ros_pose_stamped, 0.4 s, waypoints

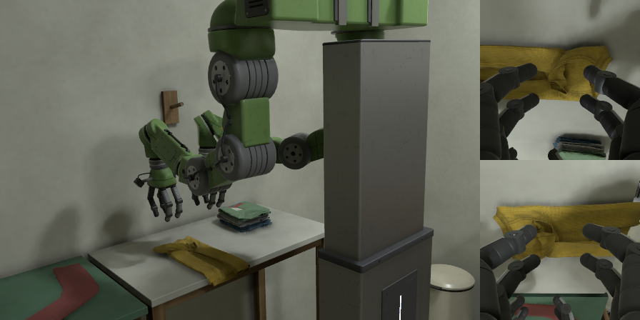R 502 22 166, 0 6 -100, -100 -4 0, 46, tips 18 -31 147, 18 31 147, -18 31 147, -18 -31 147. L 536 158 154, 0 -7 -100, 100 3 0, 47, tips 18 31 147, 18 -31 147, -18 -31 147, -18 31 147. Base. Camera -648 820 579, 76 -62 -20, -64 -77 -4
right_pose: {position: {x: 0.5020, y: 0.0221, z: 0.1663}, orientation: {x: -0.719, y: 0.694, z: 0.022, w: 0.023}}
right_gripper: {position: 0.0461}
right_thumb: {thumb_x: 0.0185, thumb_y: -0.0310, thumb_z: 0.1465}
right_index: {index_x: 0.0184, index_y: 0.0311, index_z: 0.1466}
right_middle: {middle_x: -0.0184, middle_y: 0.0306, middle_z: 0.1469}
right_ring: {ring_x: -0.0184, ring_y: -0.0311, ring_z: 0.1470}
left_pose: {position: {x: 0.5358, y: 0.1580, z: 0.1536}, orientation: {x: 0.694, y: 0.719, z: -0.026, w: 0.025}}
left_gripper: {position: 0.0469}
left_thumb: {thumb_x: 0.0180, thumb_y: 0.0314, thumb_z: 0.1466}
left_index: {index_x: 0.0184, index_y: -0.0314, index_z: 0.1468}
left_middle: {middle_x: -0.0184, middle_y: -0.0313, middle_z: 0.1469}
left_ring: {ring_x: -0.0184, ring_y: 0.0313, ring_z: 0.1468}
base: {forward: 0.0000, left: 0.0000, turn_left: 0.000}

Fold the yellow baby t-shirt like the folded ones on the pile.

right_pose: {position: {x: 0.5057, y: 0.0133, z: 0.1643}, orientation: {x: -0.719, y: 0.694, z: 0.027, w: 0.024}}
right_thumb: {thumb_x: 0.0185, thumb_y: -0.0311, thumb_z: 0.1465}
right_index: {index_x: 0.0184, index_y: 0.0316, index_z: 0.1465}
right_middle: {middle_x: -0.0184, middle_y: 0.0301, middle_z: 0.1468}
right_ring: {ring_x: -0.0184, ring_y: -0.0312, ring_z: 0.1469}
left_pose: {position: {x: 0.5398, y: 0.1496, z: 0.1531}, orientation: {x: 0.694, y: 0.719, z: -0.024, w: 0.021}}
left_gripper: {position: 0.0472}
left_thumb: {thumb_x: 0.0180, thumb_y: 0.0316, thumb_z: 0.1466}
left_index: {index_x: 0.0184, index_y: -0.0313, index_z: 0.1470}
left_middle: {middle_x: -0.0184, middle_y: -0.0315, middle_z: 0.1467}
left_ring: {ring_x: -0.0184, ring_y: 0.0312, ring_z: 0.1469}
base: {forward: 0.0020, left: -0.0035, turn_left: 0.001}
